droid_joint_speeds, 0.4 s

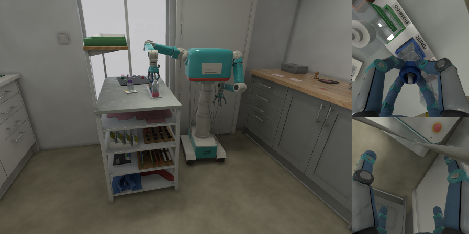R joints -34 7 -26 122 -6 -87 28, 130 -214 579, -1 0 -100, 98 -21 -1, 126, tips 0 -73 123, 72 0 123, 0 72 123, -72 0 123. L joints 109 118 79 93 76 82 94, -315 544 956, 0 0 -100, 25 -97 0, 27, tips 0 20 122, 20 0 122, 0 -20 122, -20 0 122. Torso joints 390. Base. Camera -1876 575 1356, 90 -13 -42, -13 -99 2

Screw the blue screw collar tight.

[0.00, 0.00, 0.00, 0.00, 0.00, 0.00, 0.00, 0.00, 0.000, 0.000, 0.000, 0.000, 0.000, 0.000, 0.000, 0.000, 0.000, 0.000, 0.000, 0.000, -0.03, 0.00, 0.04, -0.01, -0.01, 0.00, -2.20, 0.91, 0.000, 0.000, 0.000, 0.000, 0.000, 0.000, 0.000, 0.000, 0.000, 0.000, 0.000, 0.000, 0.000, 0.000, 0.000, 0.000]
